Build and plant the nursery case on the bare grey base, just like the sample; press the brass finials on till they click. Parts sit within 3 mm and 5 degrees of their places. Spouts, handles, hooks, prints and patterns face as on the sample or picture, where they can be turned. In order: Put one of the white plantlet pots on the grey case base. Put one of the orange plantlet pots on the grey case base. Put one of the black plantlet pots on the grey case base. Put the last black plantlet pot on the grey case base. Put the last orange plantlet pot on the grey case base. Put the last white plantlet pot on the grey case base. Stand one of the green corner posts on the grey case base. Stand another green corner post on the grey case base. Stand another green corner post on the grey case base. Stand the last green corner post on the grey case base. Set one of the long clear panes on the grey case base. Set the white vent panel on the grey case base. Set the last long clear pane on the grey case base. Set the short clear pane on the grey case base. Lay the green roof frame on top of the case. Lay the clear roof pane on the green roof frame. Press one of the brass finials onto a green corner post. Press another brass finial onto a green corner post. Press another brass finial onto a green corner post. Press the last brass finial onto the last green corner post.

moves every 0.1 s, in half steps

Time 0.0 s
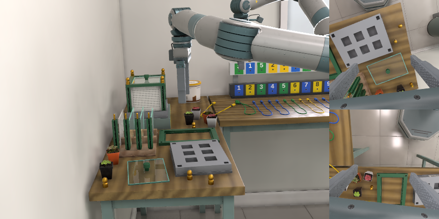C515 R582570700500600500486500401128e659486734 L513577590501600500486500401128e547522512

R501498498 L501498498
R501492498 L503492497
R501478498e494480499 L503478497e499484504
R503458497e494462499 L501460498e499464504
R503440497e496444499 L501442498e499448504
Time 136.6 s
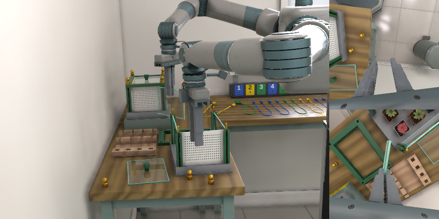C515 R502590664499600500433499426003e542498736 L520600538501600501525501403033e565528466

R550458461501448498500e498474482
R548458462500448498500e501472485
R550458461500450500500e498478484
R550460461500450498500e498480484
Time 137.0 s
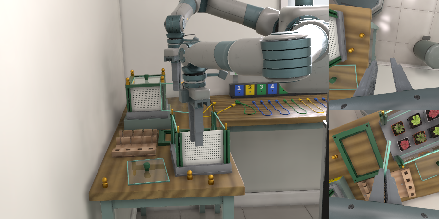C515 R510583658499600501457500410003e542493734 L520600538501600501525501403033e565527466

R550458459500450500500
R552458459500450498500
R555454456500448500500
R556460458500450498500
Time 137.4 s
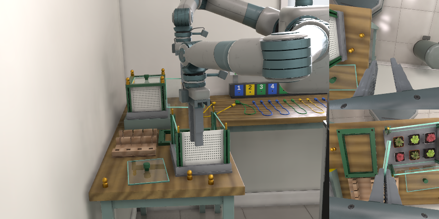C515 R517578652499600501480500402003e542490731 L520600538501600501525501403033e565528466

R548468462500452498500
R537482473500460498500
R524496482500470500500
R516504490500482500500
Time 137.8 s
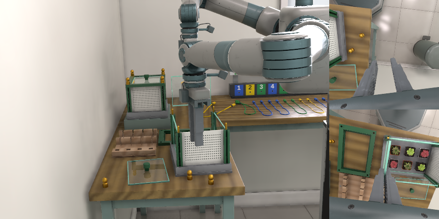C515 R523574647500600501505501400003e541489728 L520600538501600501525501403033e565528466

hold
hold
hold
hold
R505512503499500496500e496508499
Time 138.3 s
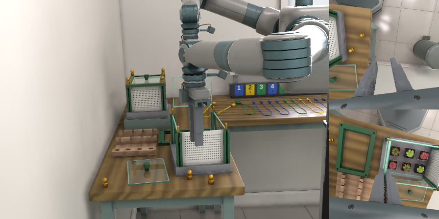C515 R524575646500600501507501400003e540489727 L520600538501600501525501403033e565528466

R505524503498502492500
R507538502
R505542503
R505540503500500498500
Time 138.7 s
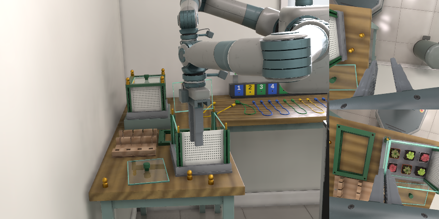C515 R524580646503600500507500400003e539492727 L519600538501600501525501403033e565528466

R505536503
R504540501
R502550501
R502572501e482542492
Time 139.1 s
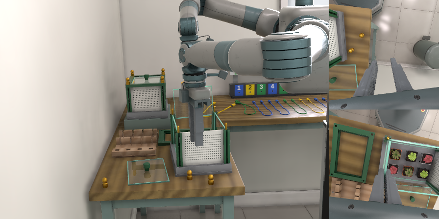C515 R524588646504600500507500400003e537497727 L520600538501600501525501403033e565528466

R502590501e477556489
R502602501e476562487
R504606501e476568487
R504594501
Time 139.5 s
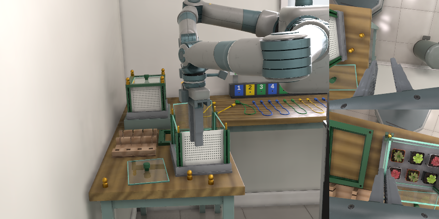C515 R524604646503600500507500400003e534505725 L519600538501600501525501403033e565528466

R505578503
R505558503
R507540502
R507524502
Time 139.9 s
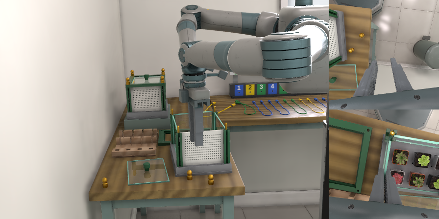C515 R524613646502600500507500400003e532513724 L519600538501600501525501403033e565528466

hold
hold
hold
hold
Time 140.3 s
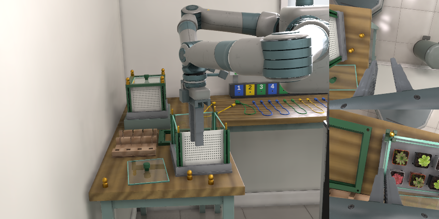C515 R524614646501600500507500400003e532513724 L520600538501600501525501403033e565528466

R505482503
R505458503
R504436501
R504424501e512452505
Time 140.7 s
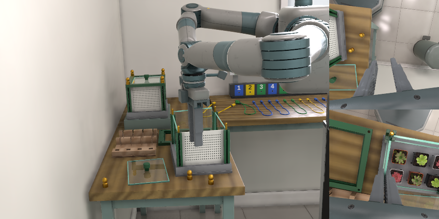C515 R524608646504600500507500400003e533511725 L519600538501600501525501403033e565528466

R504422501e514448505
R504424501e514452505
R502424501e516454506
R502424501e516456506
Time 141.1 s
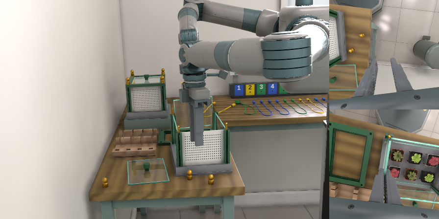C515 R525596646504600500507500400003e535503726 L520600538501600501525501403033e565527466

R502424501e516458506
R502424501e515460505
R502426501e515462505
R502426501e517460502
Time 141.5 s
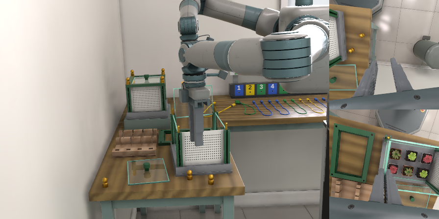C515 R525584646504600500507500400003e538496727 L520600538501600501525501403033e565527466

R502432501e515464503
R502440501e515468501
R502460501
hold
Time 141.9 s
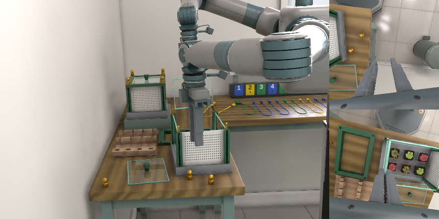C515 R525576646504600500507500400003e540490727 L520600538501600501525501403033e565528466

hold
hold
hold
R502514501
R502532501
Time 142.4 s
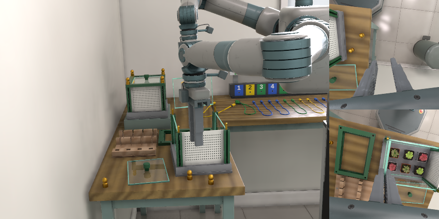C515 R524576646504600500507500400003e540490727 L519600538501600501525501403033e565528466

R502544501
R503546503
R503542503
R502546501
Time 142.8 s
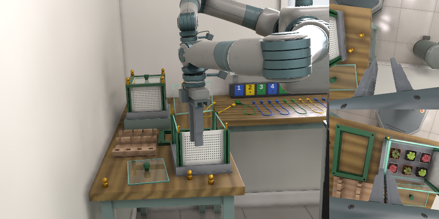C515 R524582646504600500507500400003e538494727 L519600538501600501525501403033e565528466

R502562501e484534492
R502584501
R502604501
R502612501
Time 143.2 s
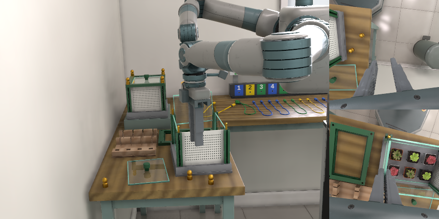C515 R524595646504600500507500400003e535501726 L520600538501600501525501403033e565528466

R502606501500502500500
R504592501
R504568501e487542489
R504548501e490532492
